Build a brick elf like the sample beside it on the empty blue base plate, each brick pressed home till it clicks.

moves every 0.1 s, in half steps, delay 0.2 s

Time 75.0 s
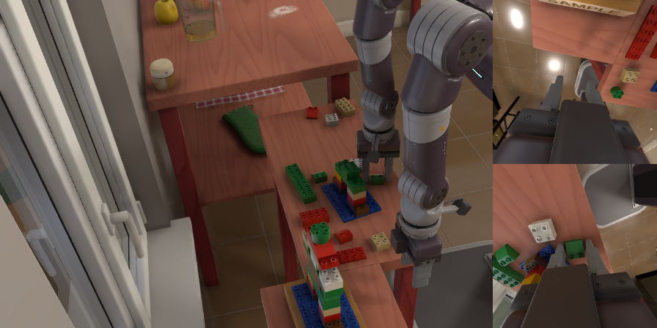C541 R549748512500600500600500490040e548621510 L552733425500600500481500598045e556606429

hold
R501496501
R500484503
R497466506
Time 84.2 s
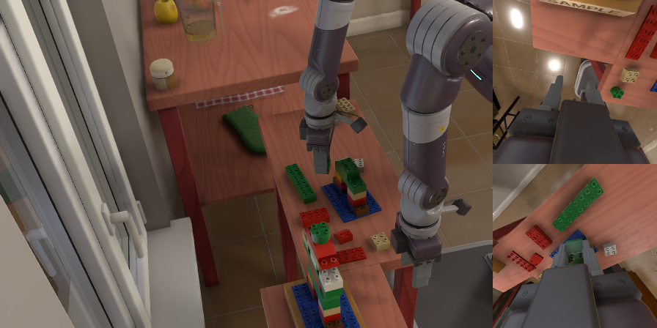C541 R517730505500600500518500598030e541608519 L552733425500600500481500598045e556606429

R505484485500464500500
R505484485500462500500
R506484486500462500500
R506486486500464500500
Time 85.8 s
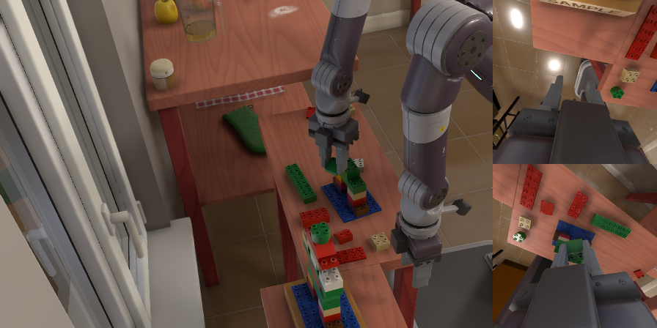C541 R523718490500600500418500557030e549599512 L552733425500600500481500598045e556606429

R523496495500464500500
R523498498500464500500
R521498500500462500500
R523502498500462500500
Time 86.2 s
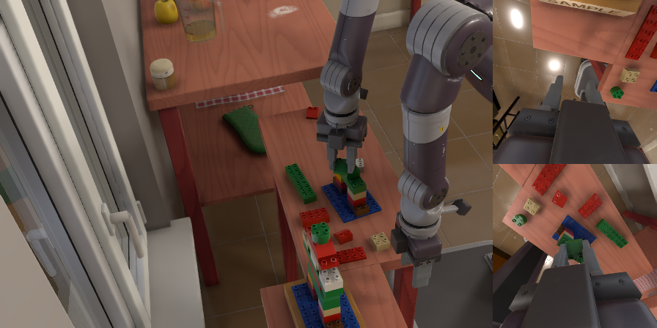C541 R527717489500600500406500535030e551598511 L552733425500600500481500598045e556606429

R524504500500462500500
R523508501499462499500
R518510502499464499500
R515514502500464500500
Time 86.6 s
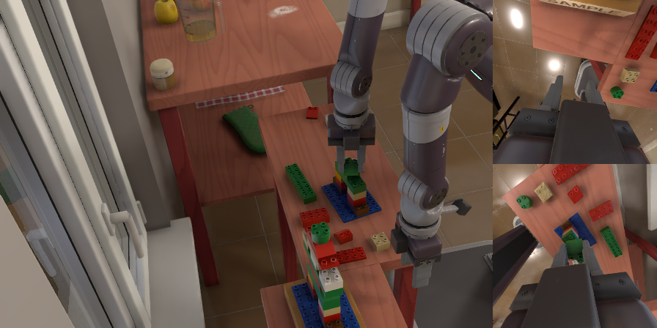C541 R532718488500600500400500503030e554598509 L552733425500600500481500598045e556606429

R511516503500464500500
R508516503500470500500
R503514503499476501500
R501514504499486501500
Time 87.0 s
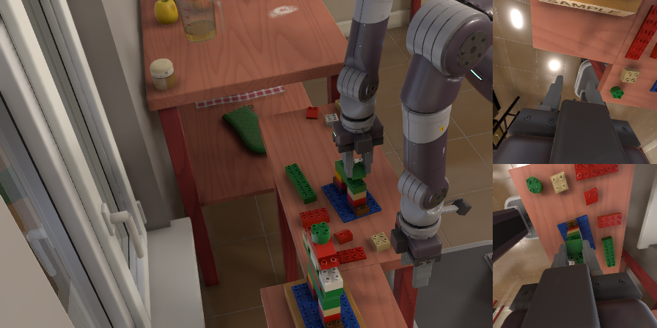C541 R535722488500600500403500476030e554600508 L552733425500600500481500598045e556606429

R501514504500494500500
R501510504
hold
R501498501
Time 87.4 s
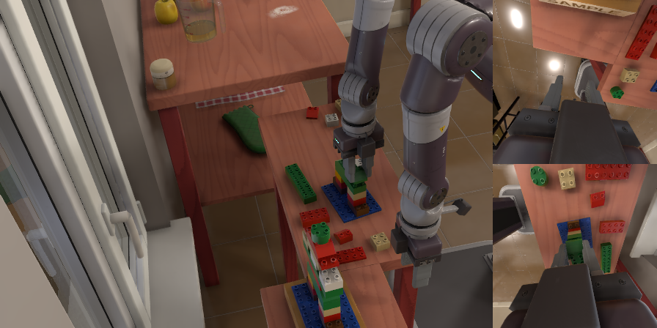C541 R535725489500600500405500467030e553603507 L552733425500600500481500598045e556606429

hold
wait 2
R500500506
R498500507
R500502506
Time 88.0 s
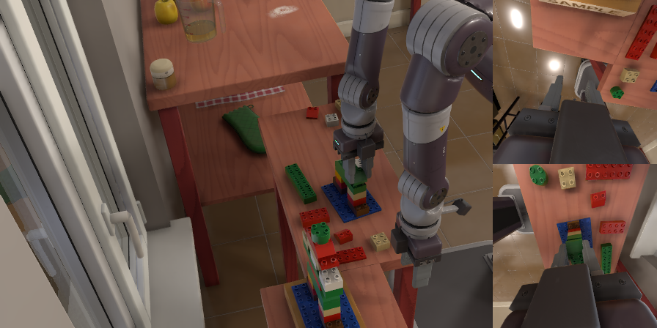C541 R535725489500600500405500467030e553603507 L552733425500600500481500598045e556606429

R500504503
R501506501
R501506501
R503510503
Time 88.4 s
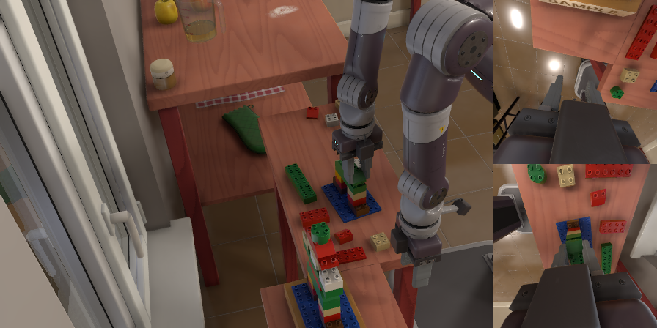C541 R534726489500600500405500468030e552604507 L552733425500600500481500598045e556606429

R503512503
R503514503
R503516503
hold
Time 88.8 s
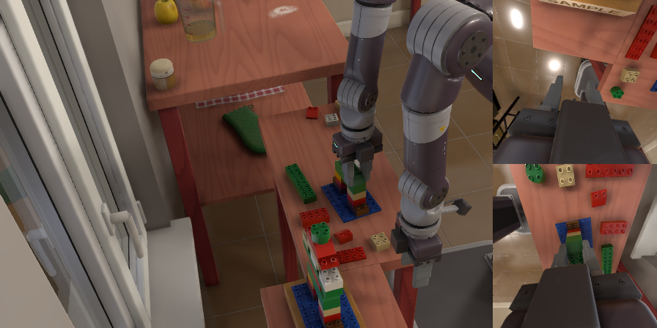C541 R534728489500600500405500467030e552605507 L553733425500600500481500598045e556606429

hold
R503508503
R503500503
R503498503
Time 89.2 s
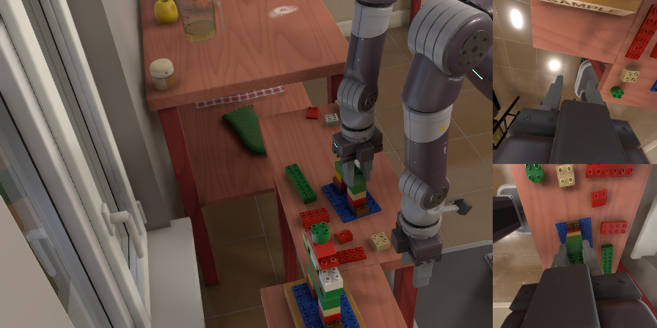C541 R534728489500600500405500468030e552605507 L553733425500600500481500598045e556606429

hold
hold
hold
R501498501500500500515
hold
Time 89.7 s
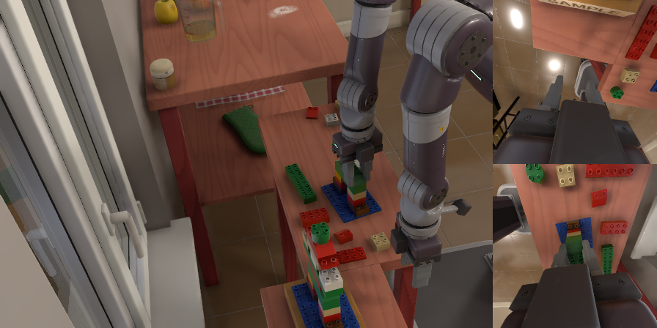C541 R534728489500600500405500467030e552605507 L552733425500600500481500598045e556606429

hold
hold
R503494503 L501498504
R501482504 L492498515
R498468513 L479500530
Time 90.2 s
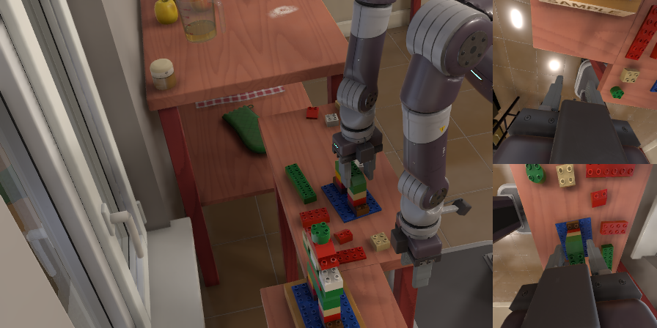C541 R534728489500600500405500467045e552605507 L552733425500600500481500598045e556606429

R487462542500504500500 L459502553
R475464574500506500500 L446502574
R469478596500508500500 L437502585
R467492606500508500500 L431502587
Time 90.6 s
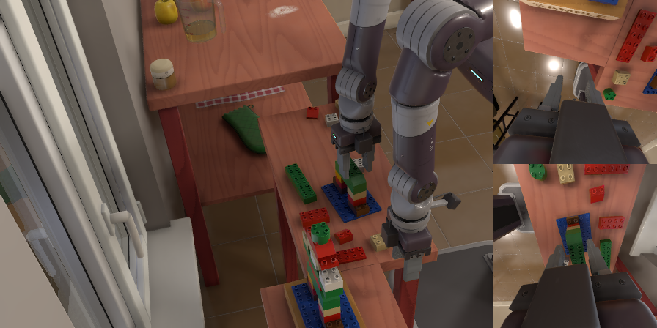C541 R533722493500600500405500469045e552600511 L548733432500600500481500598045e553606435

R467500609501508501500 L428502587
R469502609501508501500 L428502587
R478508609501508499500 L431502587500500503500
R485514611501508499500 L432504589
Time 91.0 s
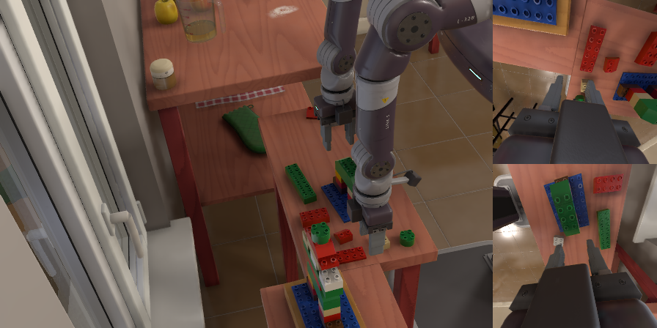C541 R525720517500600499403500475045e543595529 L531734453501600500481500598045e544609457

R495520610501508501500 L432504589
R505524609501508501500 L435504586
R513530607501508501500 L444510572
R521536603501508501500 L456516556
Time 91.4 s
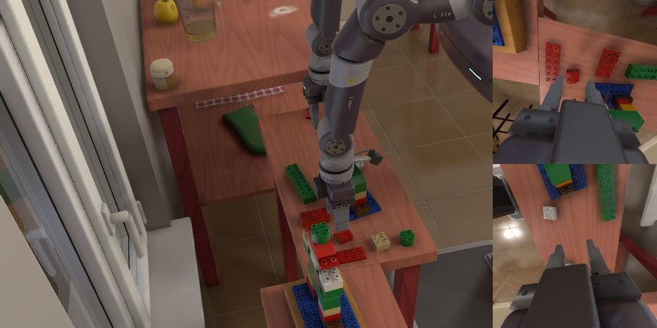C541 R522723541500600499402500480045e537598546 L516736471500600500481500598045e542614472

R525540602503506500500e479536584 L473518533
R527542595500506500500e473540587 L490518512e503530506
R522546575500508500500 L499512501
R516548553
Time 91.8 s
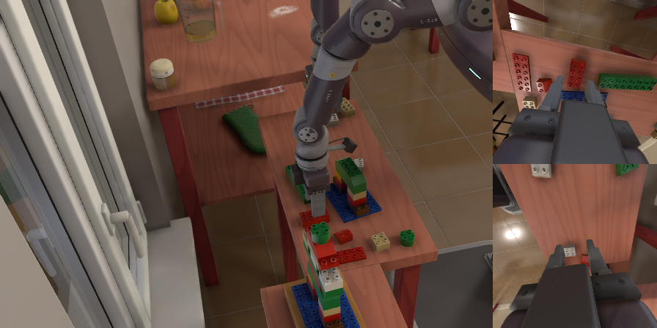C541 R526731563500600500401500486045e533605565 L508739482500600500481500598045e541621477

R507536529501504501500 L501498499
R504526507
hold
R501502499
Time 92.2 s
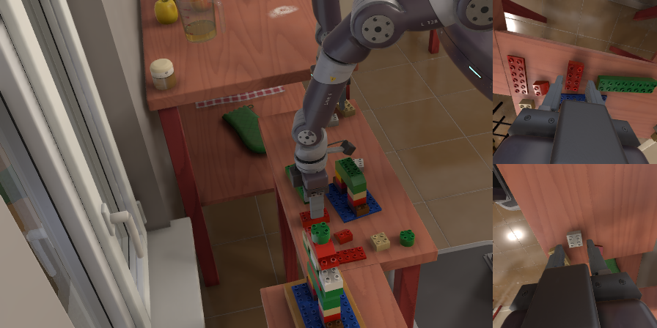C541 R529740573500600499401500490045e533613572 L508740482499600500481500598045e542622477

hold
hold
hold
hold
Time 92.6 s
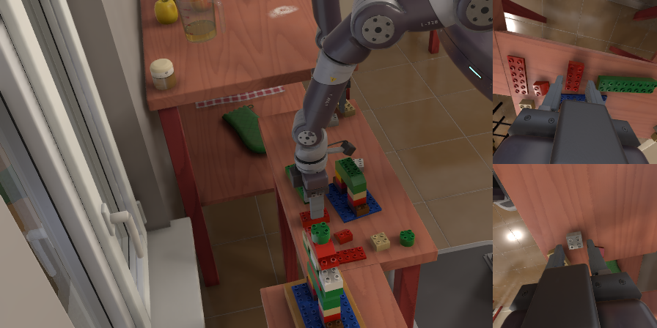C541 R529741573500600500401500490045e533614572 L508740482499600500481500598045e542622477

R502498496 L502498496
hold
R502498496
hold
L501498499
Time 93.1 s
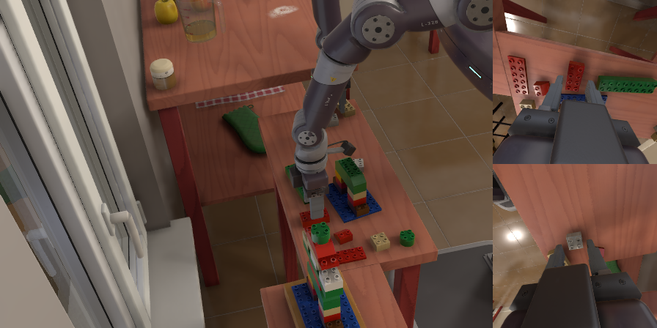C541 R529741572500600500401500490045e532614572 L508740482499600500481500598045e542622477

hold
L501504499
L503514497
L503522497
L501524499
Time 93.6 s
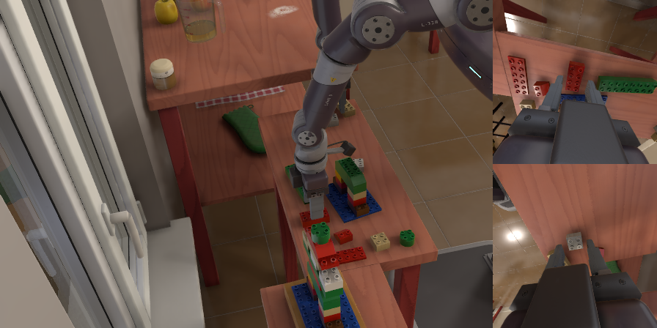C541 R529741572500600500401500490045e532614571 L508741482499600500481500598045e541623477

L501522499500500500500
L503518500
L501510499
hold
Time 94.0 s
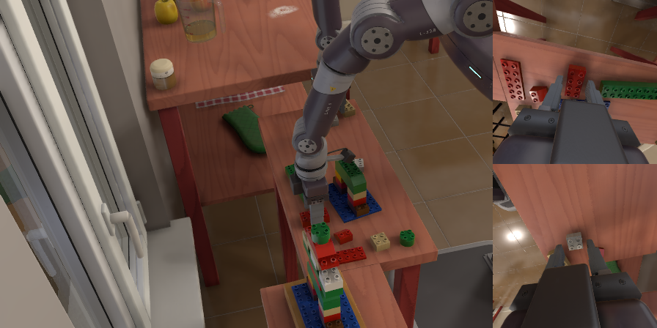C541 R529741572500600500401500490045e532614571 L508747481500600500481500598045e541628477

hold
L501498499500500500460
L501498499500500500460
L501498499500500500469
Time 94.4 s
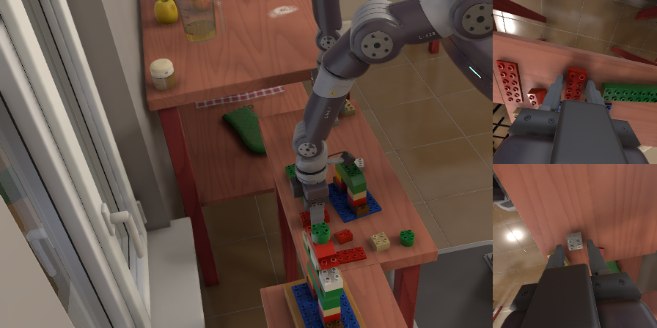C541 R529741572500600500401500490045e532614571 L508748481500600500481500598040e541629477

hold
L503496500
L503484500
L504470499500502500500
L508464500500512500500
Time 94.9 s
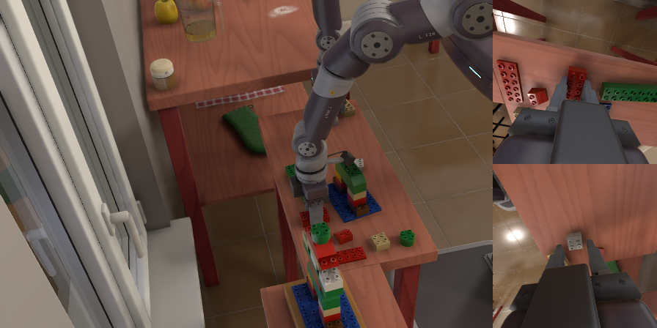C541 R529741572500600500401500490045e532614571 L508746482500600500481500598030e541627477

L510460505500524500500
L511460506500532500500
L514462506500536500500
L515464508500536500500
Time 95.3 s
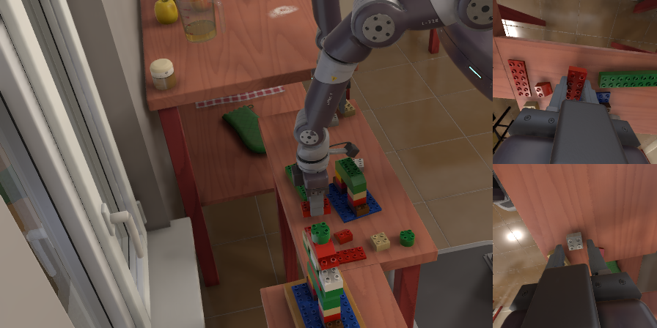C541 R529741572500600500401500490045e532614571 L510738482499600500497500600030e542619478

L515464508499536499500
L514464506499536499500
L514464506501536499500
L515466508501536499500
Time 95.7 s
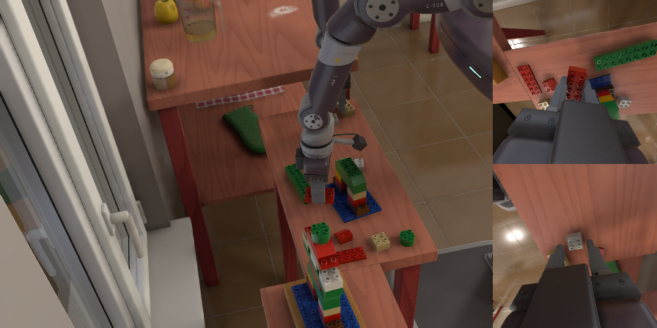C541 R529741572500600500401500490045e532614571 L512732484499600499521501598030e544613479

L518466508500536500500
L519466509500534500500
L519466509500534500500
L521468511500536500500
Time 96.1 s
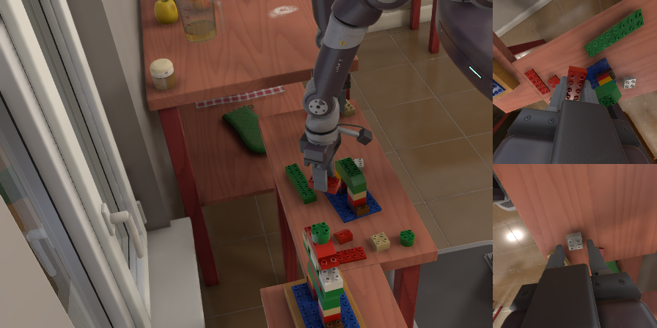C541 R529741572500600500401500490045e532614571 L516723486499600500549500587030e547603480

L522472512500536500500
L526476514499536499500
L529480517499536499500
L530486518501536499500
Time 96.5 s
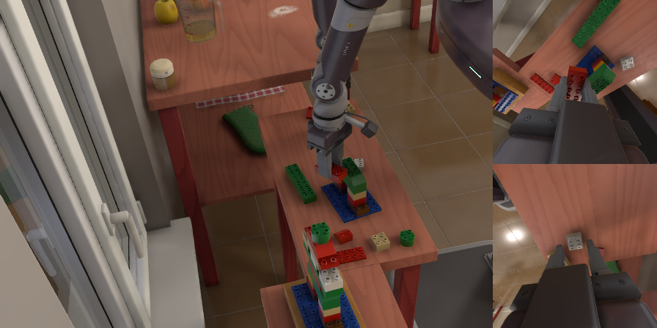C541 R529741572500600500401500490045e532614571 L520718489499600500568501573030e549598482

L533490519501536499500
L533498519500534500500
L532502517500534500500
L526506514500530500500
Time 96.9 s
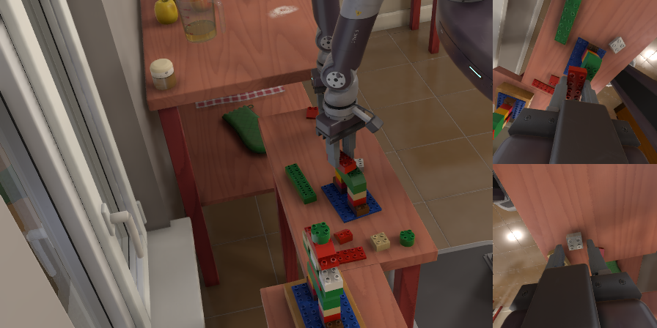C541 R529741572500600500401500490045e532614571 L527716494500600500587501549030e553594486

L519510509500522500500
L510514505501512499500
L506516500
L504510499
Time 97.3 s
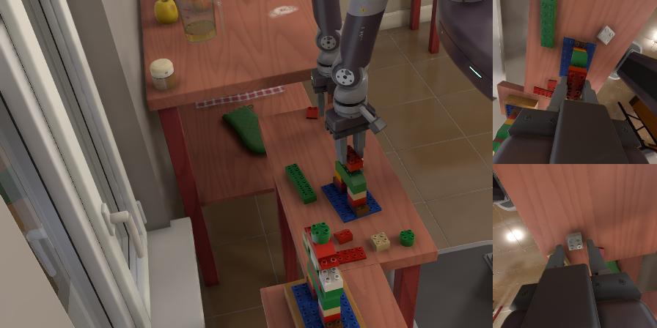C541 R529741572500600500401500490045e532614571 L531718496500600500594500533030e554595488

hold
hold
hold
hold
L500502500
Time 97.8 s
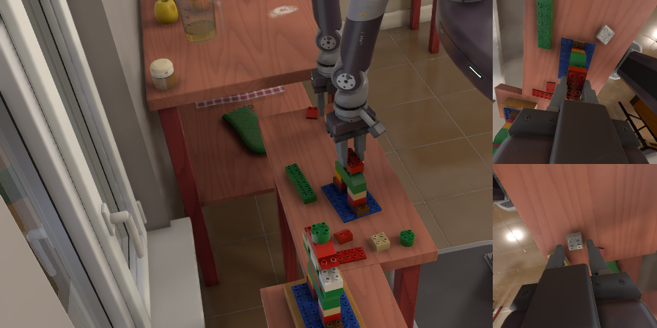C541 R529741572500600500401500490045e532614571 L531719497500600500594500533030e553596489

L500506500
L501508499
L501508499
L501508499
L503510500
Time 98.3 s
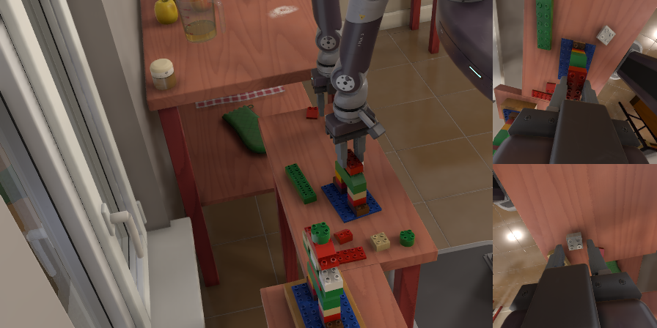C541 R529741572500600500401500490045e532614571 L531721497500600500594500533030e553598489

L503516500
L503520500
L501520499500500500500
L503524497
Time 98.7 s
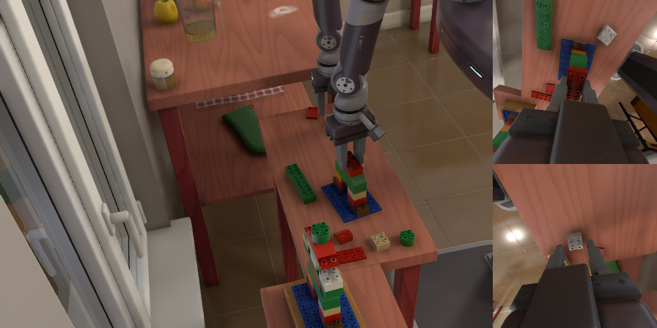C541 R529741572500600500401500490045e532614571 L531722497500600500594500533030e552599489

hold
hold
L503512497
L503500497
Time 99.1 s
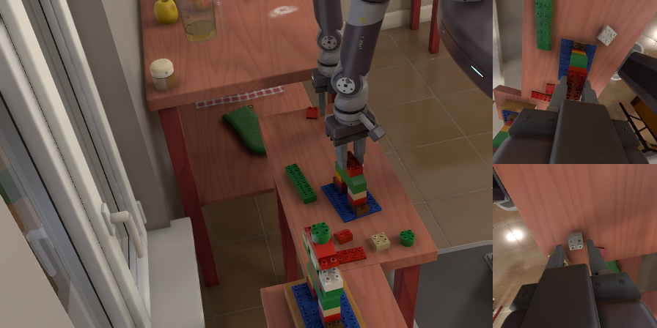C541 R529741572500600500401500490045e532614571 L531722497500600500594500533030e552599489

L503498497
hold
hold
L503498500
